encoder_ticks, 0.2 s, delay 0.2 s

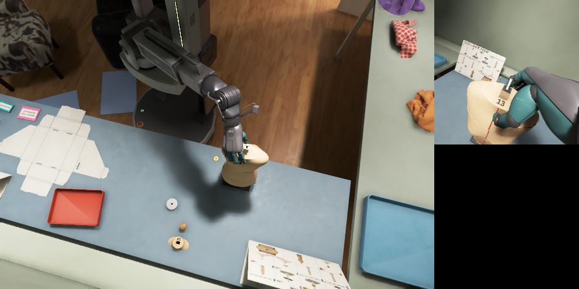R joints -74 110 113 -20 -70 62, 287 664 1151, -10 38 -92, 94 33 4, 63, tips 15 9 123, 21 86 123, 4 88 123, -11 87 119, -28 86 105. Torso joints 627. Base. Camera 635 755 2178, -29 -18 -94, -52 86 0
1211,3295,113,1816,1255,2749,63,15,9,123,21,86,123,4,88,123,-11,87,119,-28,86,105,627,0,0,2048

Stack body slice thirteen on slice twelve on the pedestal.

1211,3292,113,1814,1257,2750,66,15,7,123,21,87,123,4,90,123,-11,89,119,-28,85,105,627,0,0,2048
